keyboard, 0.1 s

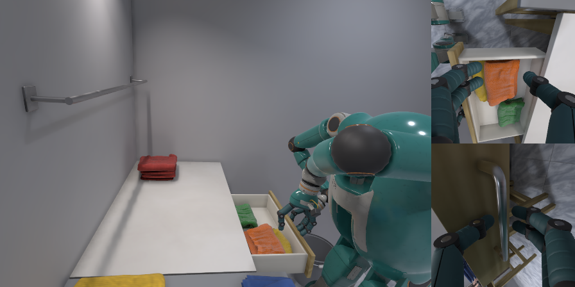R 398 664 946, -77 56 -30, 57 82 7, 24, tips 0 -21 145, 12 20 147, -12 20 147. L 287 484 679, -18 98 4, -98 -17 -8, 55, tips 0 37 146, 12 -36 147, -12 -36 147. Base. Camera 1356, 2 29 96, 100 -6 0

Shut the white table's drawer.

R> x8 thumb 0 2 0 index 0 -1 0 middle 0 -1 0 L> x1
